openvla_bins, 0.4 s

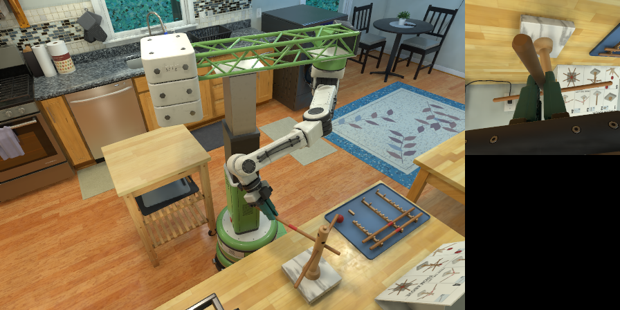R 145 218 1013, 54 82 17, 60 -52 60, 11. Base. Camera 1053, -5 -77 -63

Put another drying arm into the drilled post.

163 145 107 128 128 128 0 128 128 128
